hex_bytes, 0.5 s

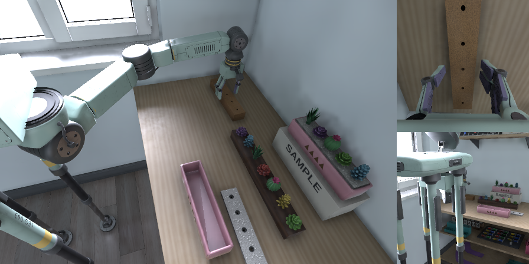R 157 609 776, 0 100 0, -94 0 -34, 74. Base. Camera 1423, 3 75 66, 100 -4 0

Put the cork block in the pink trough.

8047FE80F8008008009D3800800800
